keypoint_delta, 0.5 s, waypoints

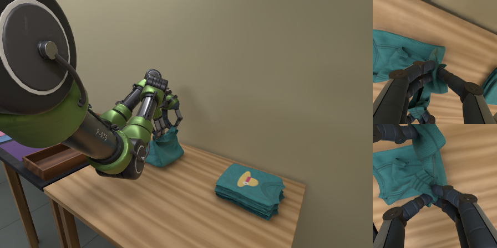R -109 408 861, 22 97 8, 74 -11 -66, 0, tips 0 -12 144, 12 3 146, -12 1 147. L -50 407 958, 15 99 -6, 93 -16 -34, 0, tips 0 9 145, 12 -8 147, -12 -8 146. Base. Camera 557, 1 38 93, 100 -3 0

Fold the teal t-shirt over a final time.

R458529525502499502502499502t500522488i500482490m500481489 L450530527515496496516499496t500475485i500520490m500520490 B500500500
